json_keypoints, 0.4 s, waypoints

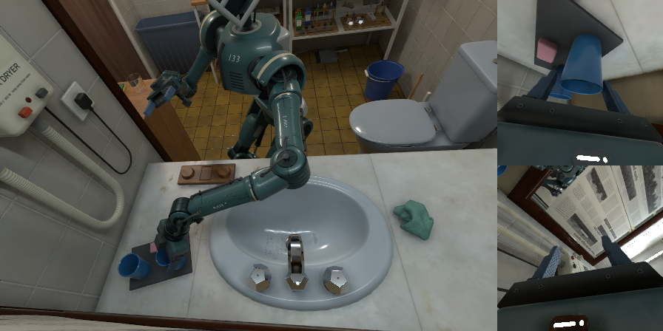R 416 86 344, 43 87 23, -86 32 41, 78. L 622 416 85, 62 3 -78, -4 100 0, 83. Base. Camera 399 752 787, -19 -55 -81, -85 50 -15
{"right": {"points": [364.1, -18.8, 315.9, 458.0, 70.2, 324.0, 373.8, 101.2, 364.0]}, "left": {"points": [547.4, 413.0, 178.6, 619.7, 467.6, 84.6, 624.1, 364.9, 84.6]}, "base": [0.0, 0.0, 0.000]}

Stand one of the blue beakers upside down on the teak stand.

{"right": {"points": [364.1, -18.7, 316.0, 457.9, 70.4, 324.2, 373.8, 101.3, 364.1]}, "left": {"points": [547.3, 413.0, 170.3, 619.6, 467.6, 76.3, 623.9, 364.9, 76.2]}, "base": [-0.1, 0.1, 0.000]}
